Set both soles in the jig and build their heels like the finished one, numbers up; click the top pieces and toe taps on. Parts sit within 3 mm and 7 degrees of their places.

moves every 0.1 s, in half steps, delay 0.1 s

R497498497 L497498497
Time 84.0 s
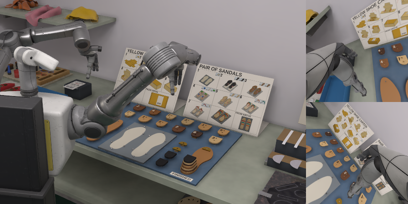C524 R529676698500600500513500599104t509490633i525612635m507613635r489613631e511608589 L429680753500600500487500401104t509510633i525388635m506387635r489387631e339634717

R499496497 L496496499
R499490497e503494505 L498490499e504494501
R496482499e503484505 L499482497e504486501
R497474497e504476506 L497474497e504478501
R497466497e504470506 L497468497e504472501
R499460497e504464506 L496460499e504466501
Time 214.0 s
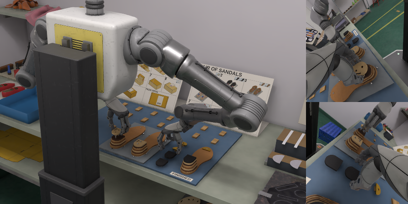C524 R526731651500600500415500553062t512512634i526590635m506590635r489544571e586646570 L467720674500600500415500553039t514478634i526423636m507423636r489453560e362668707

Lt501478495
Lt501478495
Lt501478495
L498500499t501478495
Lt501478495
Lt501478495
Lt500478495
Lt500478495
L498500499t500478495
L499506497498502499500t500478495
L501510496496502499500t500478495
L501510498496500499500t500478495
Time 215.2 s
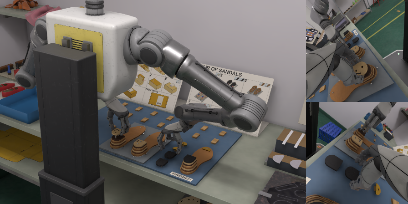C524 R526731651500600500415500553062t512512634i526590635m506590635r489544571e586646570 L467721674500600499415500553039t514478634i526423636m507423635r489453560e362668707

L499510497t500478495
L498510499t500478495
L498510499t500478495
Lt500478495
L499502497t500478495
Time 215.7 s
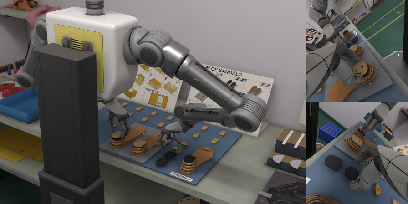C524 R526731651500600500415500553062t512512634i526590635m506590635r489544571e586646570 L468724674500600498415502553039t514478634i526423636m507423636r489453560e362669707

Lt500478495
Lt500478495
R498500499t500502500i500498500m500498500 Lt500483497i499509498m500508498
R498510499t501505500i500495500m500495500 L498502499t500494499i500503499m500503499
R498522499i500495500 L498506499t500501500i500499500m500499500
R498524499t501505500i500495500m500495500
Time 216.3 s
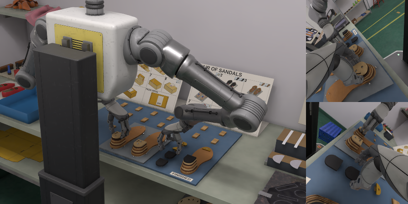C524 R526732651500600500415500553058t513513634i526588635m506588635r489544571e586646570 L468725674501600498415502553040t514479634i526423635m507423636r489453560e362669706

R498518499t501504500i500495500m500495500 L498500499i500499500m500499500
R499510497i500495500m500495500 Lt500501500i500499500m500499500
Rt501503500i500496500m500495500 L498494499t500502500i500497500m500497500
R498500499t500503500i500496500m500495500 L496480505t499506500i500493500m500493500r500501503
Rt501503500i500496500m500495500 L494468517t499508500i500490500m500490500r500501506
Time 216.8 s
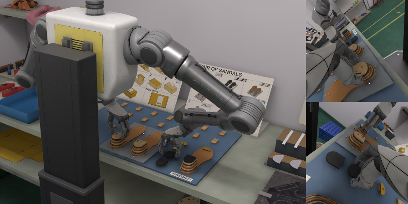C524 R527737651500600500415500553045t513519634i526581635m506580635r489544571e585648570 L468725674501600498415502553045t513481634i526420636m507420636r489453560e362669706

Rt501503500i500496500m500495500 L490462543t498510500i500489500m500489500
Rt500499500i500496500m501500500 L484464568t498510500i500489500m500489500r500501506
Ri500496500 L479472584r500502505
Rt500501500i500501500m500498499 L477480591502500501500r500502504
Rt501511499i500498500m500494499r500500499 L476484593r500501503
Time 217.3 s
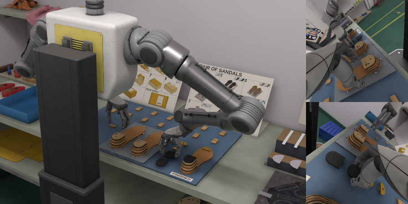C524 R526737652500600500415500553040t513519634i526576635m507577636r489544571e585649570 L465717688501600498415502553073t511494634i526405636m507405636r489455569e359657718

Rt502519497i499494499m499491498r500500497 L477486591
Rt502523495i499490498m499489497 L479488592502500501500
R499496497t502521495m499489496r500500497 L478488594
R496476499t502521495i499488497m500487496r500500497 L479488592
R489454503t501520495r500500497 L480490588e500456521
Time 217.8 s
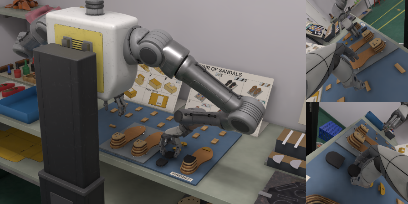C524 R526736652500600500415500553035t514524634i526575635m506575635r489544568e585648570 L459713714500600499415501553075t511495634i526404636m507404636r489456571e355637729

R467436510t501520495r500500497 L482496574502500501500
R443430520t501521495i499490497r500501497 L485500558
R419444529t501521495r500501497 L490508539
R402466536t501521495r500501497 L493512521
R397482538t501522495i498491498 L496508507
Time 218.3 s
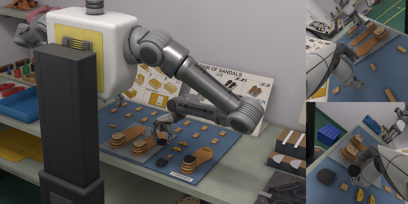C524 R515721656500600500415500553034t514523634i526574635m507574635r489544563e583652573 L455713733501600500415501553075t511495634i526404636m507404636r489456571e355630733

R397490538t501522495r500501498 L497502501
R396494536t501522495
R397496534t501522495r500502499
R403496534t501521495
R412496533t501521495
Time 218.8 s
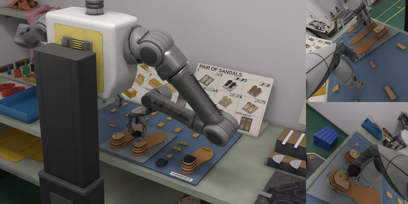C524 R487719666500600500415500553035t514523634i525574635m507574635r489546561e566673590 L454714734500600500415500553075t511495634i526404636m507404636r489456571e356630733

R426498527t501521495
R443502520t501521495
R461506511t501521495
R477510505t501521495
R489506501t501521495
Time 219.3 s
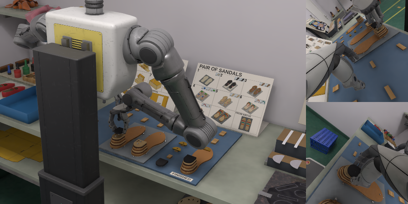C524 R468719674500600500415500553035t514523634i525574635m507574635r489547560e551683601 L454714734500600500415500553075t511495634i526404636m507404636r489456571e356630733

Rt501521495
Rt501521495
Rt500521495
Rt500521495
Rt500521495
Rt500521495 L501498496
R503498497t500521495 L502496494
Rt500521495
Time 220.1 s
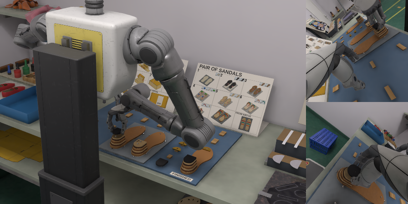C524 R467720674500600500415500553035t514523634i525574635m507574635r489547560e550683602 L454714734500600500415500553075t511495634i526404636m507404636r489456571e356630733

Rt500521495
Rt500521495
Rt500521495
R501502496502500501500t500521495
R501504496507500504500t500521495
R501506496509500505500t500521495
R502506494511500506500t500521495
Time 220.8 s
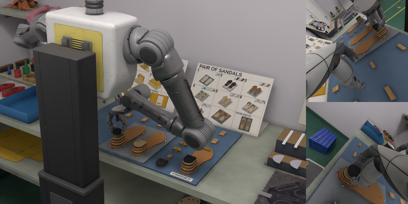C524 R467721674499600502415498553035t514523634i525574635m507574635r489547560e550683600 L454714734500600500415500553075t511495634i526404636m507404636r489456571e356630733

R502506494509500505500t500521495
R501506496t500521495
R501508498t499521495i500491498
R501508498t499521495
R501506498t499521495
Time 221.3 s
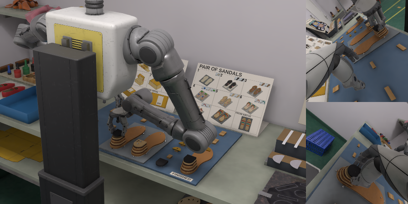C524 R467723674496600508415492553035t514523634i525574635m507574635r489547560e550683595 L454714734500600500415500553075t511495634i526404636m507404636r489456571e356630733

Rt499522495
Rt499522495
Rt499522495
Rt499522495
Rt500511498i499495499m500494498
R501502496t500501500i500499500m500499500
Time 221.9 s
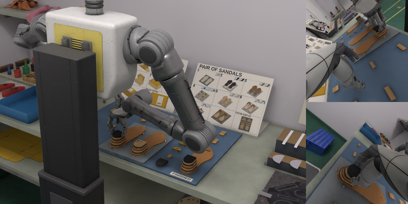C524 R467724674496600507415492553036t514522634i526575635m507575636r489547560e550683595 L454714734500600500415500553075t511495634i526404636m507404636r489456571e356630733

Rt500499500i500501500m500501500
hold
R501498498i500501500
Rt500499500i500501500m500501500
R499488497t499496500i500505500m500505500 L501498498
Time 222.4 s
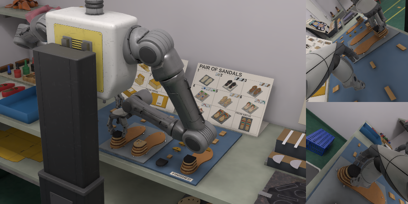C524 R467724674496600507415492553040t514520634i527577636m507577636r489547560e550683595 L454714734500600500415500553075t511495634i526404636m507404636r489456571e356630733

R499472497t499493500i499508500m499510499r500498505
R488468505t499495500m499508499
R470478514t500499500m500504499r500499506
R461494517t500502500r500499506e463518530
R466506514m500499500r500499505e466516521
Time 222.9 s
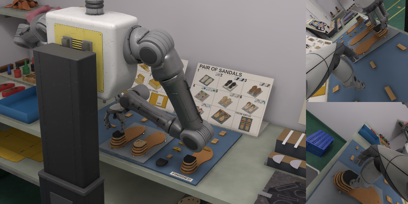C524 R463719676496600508415492553054t513515634i526585636m507586635r489545566e548684599 L454714734500600500415500553075t511495634i526404636m507404636r489456571e356630733

R479510508r500499504e477508512
R493512502r500499502
R501512498
R501518496
R501522498t500502500
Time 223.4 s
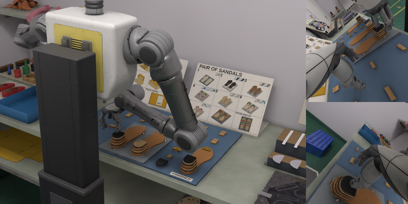C524 R459720678496600507415493553053t513516634i526585636m507585635r489543571e543687602 L454714734500600500415500553075t511495634i526404636m507404636r489456571e356630733

R501526498
R503528499
Rt501504501
R503526497
Rt501505501
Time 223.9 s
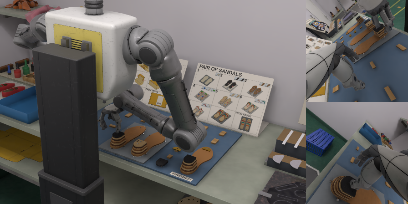C524 R458721678498600506415495553054t513515633i526585636m507585635r489543571e542687603 L454714734500600500415500553075t511495634i526404636m507404636r489456571e356630733

Rt501505501
R503516497t500500501i500504500m500504500
R503502497t500499501i500505500m500505500
R506486496
R511470491503500505500t500497501
R527466475501500503500t500498500
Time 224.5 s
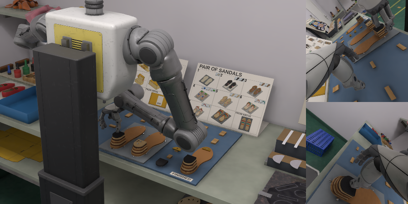C524 R459720678497600506415494553058t513514634i526589636m507589635r489543571e543687603 L454714734500600500415500553075t511495634i526404636m507404636r489456571e356630733

R551476458500500500500
R570490445498500499500t500499499
R578502439
R581510438496500499500
R581512438
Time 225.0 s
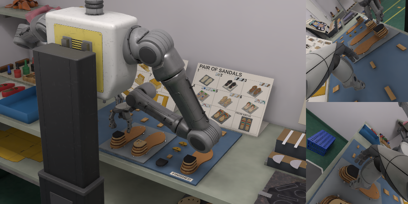C524 R473715667497600506415494553061t512512634i526590636m507590635r489543571e556680590 L454714734500600500415500553075t511495634i526404636m507404636r489456571e356630733

R580514440496500499500
R580514440497500497500
R581514438497500497500
R581514438496500499500
R578516441496500499500
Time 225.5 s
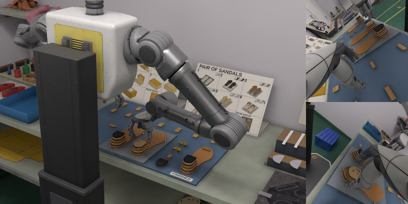C524 R496719651498600503415497553061t512512634i526590636m507590635r489543571e574663570 L454714734500600500415500553075t511495634i526404636m507404636r489456571e356630733

R575522442
R567530450497500497500
R548538463
R529540476
R513534487
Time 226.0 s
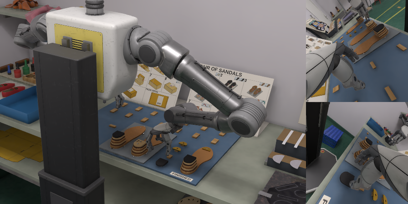C524 R515726637499600501415499553061t512512634i526590636m507590635r489543571e583644558 L454714734500600500415500553075t511495634i526404636m507404636r489456571e356630733

R504522495498500499500
hold
hold
hold
hold
hold
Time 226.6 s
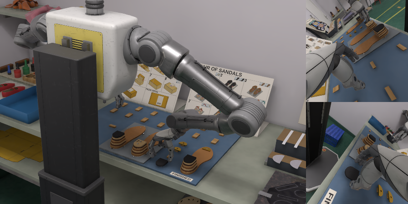C524 R517731635500600500415500553061t512512634i526590636m507590635r489543571e582644558 L454714734500600500415500553075t511495634i526404636m507404636r489456571e356630733

R498500499
hold
R498500499
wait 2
R499510497t500502500i500498500m500498500
R499522497t501505500i500495500m500495500
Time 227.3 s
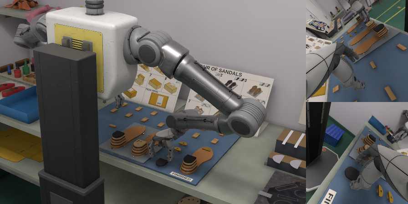C524 R517731636500600500415500553061t512512634i526590636m507590635r489543571e582645558 L454714734500600500415500553075t511495634i526404636m507404636r489456571e356630733

R498524499
R498518499t501505500i500495500m500495500
R501510498t501504500i500495500m500495500
R499504497t501504500i500495500m500495500
Rt501503500i500495500m500495500
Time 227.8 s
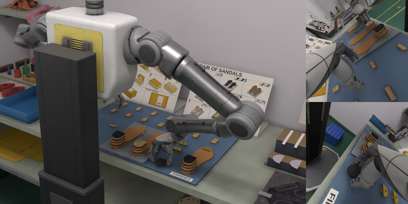C524 R517736636500600500415500553047t513519634i526582636m507582635r489543571e581647559 L454714734500600500415500553075t511495634i526404636m507404636r489456571e356630733

Rt501503500i500495500m500495500
Rt501504500i500495500m500495500
Ri500494500m500495500
Rt500499500i500499500m500499500
Rt500508499i499496499m500497499r500500499
Rt501517497i499493498m500494498r500500497
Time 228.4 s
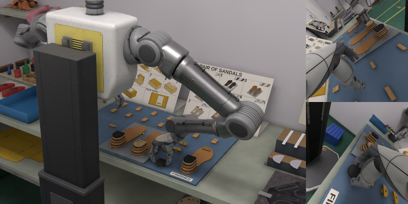C524 R516736636500600500415500553039t514520634i526576636m507576636r489543571e581648558 L454714734500600500415500553075t511495634i526404636m507404636r489456571e356630733

Rt502523495i499490498m500491497
Rt502521495i499490498r500500497
R500496500t502521495i499488497m499489496r500500497
R498480499t501520495m499488496r500500497
R492460504t501520495r500500497
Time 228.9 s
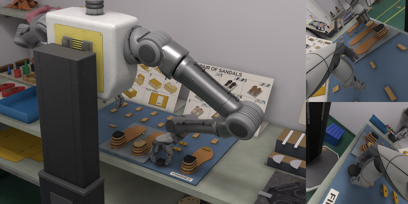C524 R516736636500600500415500553035t514524634i526575636m507576635r489543567e581647559 L454714734500600500415500553075t511495634i526404636m507404636r489456571e356630733

R480446517t501521495m500489497r500501497
R465440531t501521495m500490497r500501497
R447448546t501521495r500501497e484548537
R435462559t501521495e472568554
R435474559t501521495r500501498
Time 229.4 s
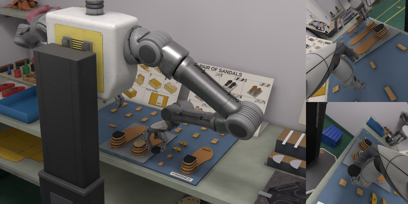C524 R509723642500600500415500553035t514524634i526574635m507575635r489544563e580651563 L454714734500600500415500553075t511495634i526404636m507404636r489456571e356630733

R441484552t501521495
R450492543t501521495r500502499
R460496533t501521495
R472502522t501521495
R483506513t501521495
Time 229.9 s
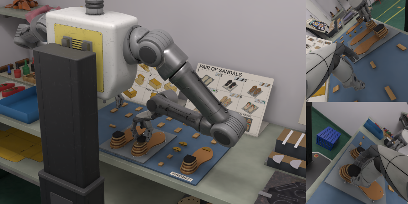C524 R494719656500600500415500553035t514524634i526574635m507575635r489546560e572666578 L454714734500600500415500553075t511495634i526404636m507404636r489456571e356630733

R492504506t501521495
Rt501521495
Rt501522495
Rt501522495
Rt501522495
Rt501522495
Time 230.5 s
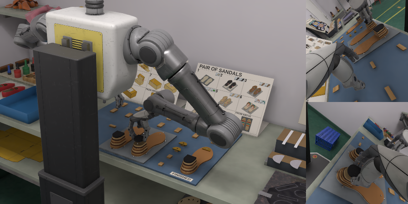C524 R492720658500600500415500553036t514523634i526575635m507575635r489547560e570669580 L454714734500600500415500553075t511495634i526404636m507404636r489456571e356630733

R501500496t501522495
Rt501523495
Rt501523495i498489498
R501498498t501523495
Rt502523494
Rt502523494
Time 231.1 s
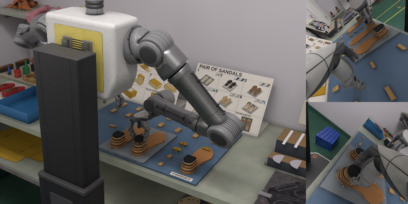C524 R492720658500600500415500553036t514522634i526575636m507575635r489547560e570668580 L454714734500600500415500553075t511495634i526404636m507404636r489456571e356630733

R499502497t501523494i499489497
R499508497498500499500t501523495
R499510497t501523495
R500508500t501523494
R501508498t501523494
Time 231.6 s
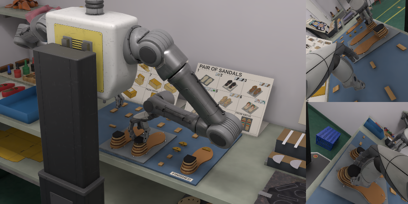C524 R492722658500600499415501553036t514522634i526575636m507575635r489547560e570669580 L454714734500600500415500553075t511495634i526404636m507404636r489456571e356630733

R501508498t501523494
R499506497t501523494
R499502497t501523494
Rt501523494
Rt501523494
Rt501523494
Rt501512498i499495499m500495499
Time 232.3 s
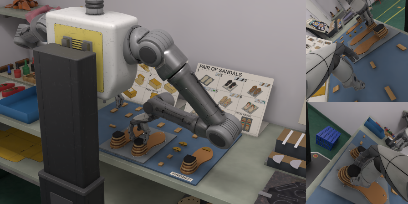C524 R492724658500600499415501553036t514522634i526575636m507575635r489547560e569669580 L454714734500600500415500553075t511495634i526404636m507404636r489456571e356630733

R501500498t500500501i500499500m500499500
Rt500499500i500501500m500501500
hold
Rt500500499i500501500m500501500
Ri500501500m500501500
R499490497t499496500i500506500m500506500
